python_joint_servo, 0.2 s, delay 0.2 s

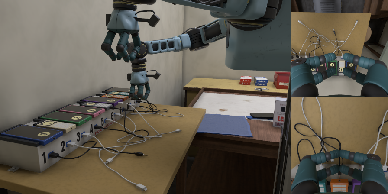R joints 66 40 -80 94 73 -87 -38, 472 -165 923, -6 -1 -100, -2 100 0, 0, tips 19 -4 110, 19 6 109, -19 7 107, -19 -6 107. L joints 96 62 -80 130 98 -98 -21, 373 197 1127, 7 0 -100, -1 100 0, 13, tips 19 14 109, 19 -15 109, -19 -15 109, -19 15 109. Torso joints 780. Base. Camera 79 779 1199, 36 -90 -24, -93 -37 -1
right.servo_j([1.147, 0.698, -1.402, 1.644, 1.282, -1.522, -0.662])
right.gripper.move(0.000)
right.move_thumb(0.019, -0.004, 0.110)
right.move_index(0.019, 0.006, 0.109)
right.move_middle(-0.019, 0.007, 0.107)
right.move_ring(-0.019, -0.006, 0.107)
left.servo_j([1.679, 1.083, -1.396, 2.272, 1.715, -1.718, -0.358])
left.gripper.move(0.013)
left.move_thumb(0.019, 0.014, 0.109)
left.move_index(0.019, -0.015, 0.109)
left.move_middle(-0.019, -0.015, 0.109)
left.move_ring(-0.019, 0.015, 0.109)
torso.move(0.780)
base.move(0.000, 0.000, 0.000)

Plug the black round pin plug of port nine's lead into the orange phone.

right.servo_j([1.147, 0.690, -1.402, 1.627, 1.275, -1.516, -0.667])
right.move_thumb(0.019, 0.004, 0.104)
right.move_index(0.019, -0.006, 0.100)
right.move_middle(-0.019, 0.001, 0.102)
right.move_ring(-0.019, 0.000, 0.102)
left.move_middle(-0.019, -0.014, 0.109)
